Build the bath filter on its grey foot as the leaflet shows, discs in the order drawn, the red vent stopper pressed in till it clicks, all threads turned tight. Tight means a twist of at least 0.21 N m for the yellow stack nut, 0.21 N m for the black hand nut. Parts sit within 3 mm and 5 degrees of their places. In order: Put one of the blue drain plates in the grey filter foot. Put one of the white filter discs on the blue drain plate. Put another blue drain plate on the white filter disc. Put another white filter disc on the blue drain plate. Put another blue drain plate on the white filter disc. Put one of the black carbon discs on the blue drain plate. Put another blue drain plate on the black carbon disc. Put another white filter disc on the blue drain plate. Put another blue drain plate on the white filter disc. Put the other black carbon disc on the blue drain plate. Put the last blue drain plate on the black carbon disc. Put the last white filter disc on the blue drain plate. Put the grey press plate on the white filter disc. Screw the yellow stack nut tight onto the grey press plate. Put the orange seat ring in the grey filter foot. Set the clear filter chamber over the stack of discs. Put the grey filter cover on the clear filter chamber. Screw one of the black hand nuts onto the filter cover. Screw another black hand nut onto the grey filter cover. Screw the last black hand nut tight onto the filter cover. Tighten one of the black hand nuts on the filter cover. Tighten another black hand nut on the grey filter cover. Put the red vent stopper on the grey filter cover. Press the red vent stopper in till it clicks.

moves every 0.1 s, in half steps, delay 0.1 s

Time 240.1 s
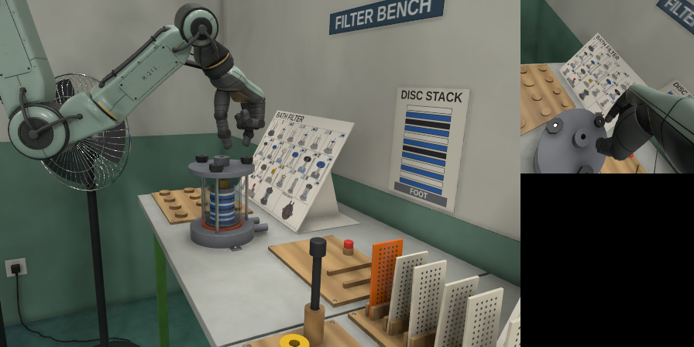C513 R489528471501600500564500577021t519528648i520584650m508552589r486548579e404519434

R510502513501464502500
R510502513500464500500
R509502511500462500500
R509504511500462500500
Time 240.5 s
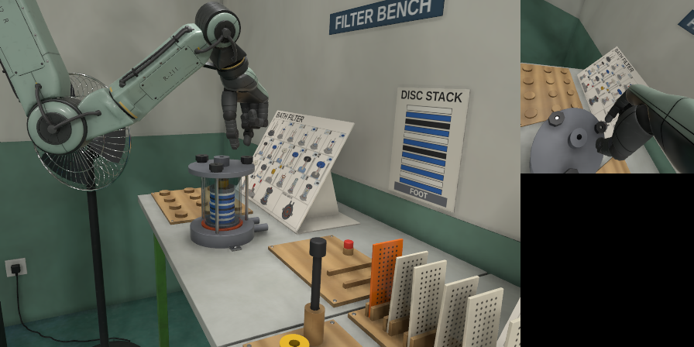C513 R491528474501600499539500592021t519528648i520584650m508552589r486548579e412516434

R510508513501464502500
R508514514501466502500
R507520512502468499500
R506532508502476499500
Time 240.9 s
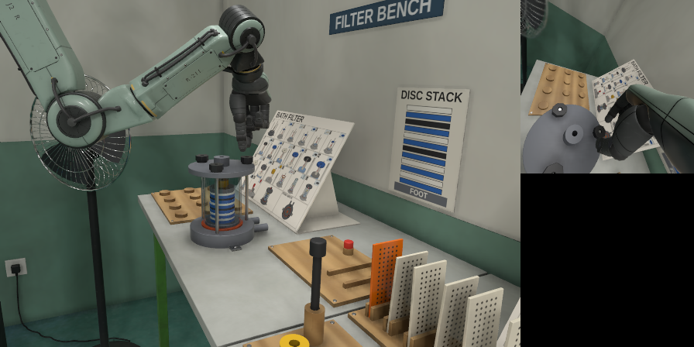C513 R493531476500600500512500599021t519528648i520584650m508552589r486548579e419513436

R502538504500488500500
R500526500500496500500
hold
hold
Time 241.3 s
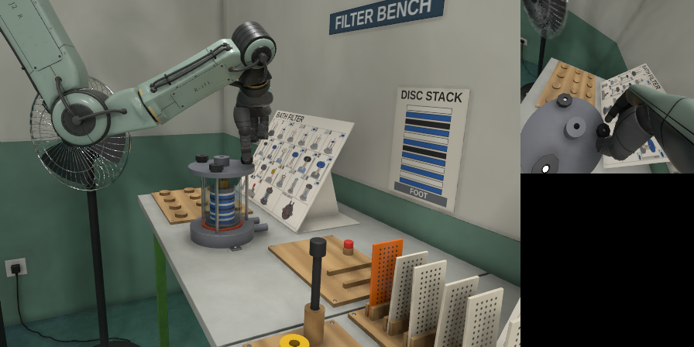C513 R493537477500600500503500600021t519528648i520584650m508552589r486548579e419514436

R500500500
Ri500499500
R500502500t501504500i501495500
R500502500498500501500t501507500i501492500
R499502498t501510500i501489500
R499502498t500509500i500495500
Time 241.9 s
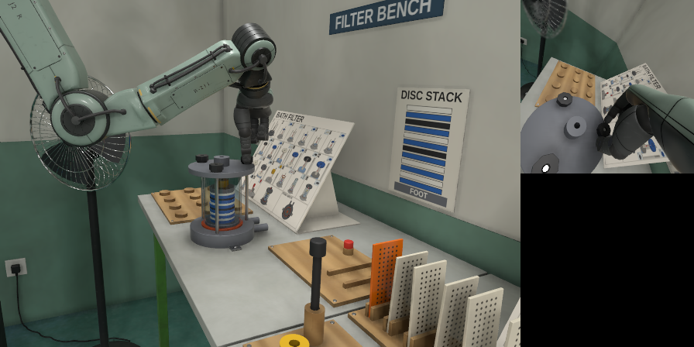C513 R493538477500600499503501600014t519533648i521579650m508552589r486548579e419514436

R499504498t501503499i501494498
R499506498500502500500t502517495i503480493m500500497r500500497
R499504498500514500500t504529488i506467486m500499496r500500496
R499502498500530500500t504532487i507465485
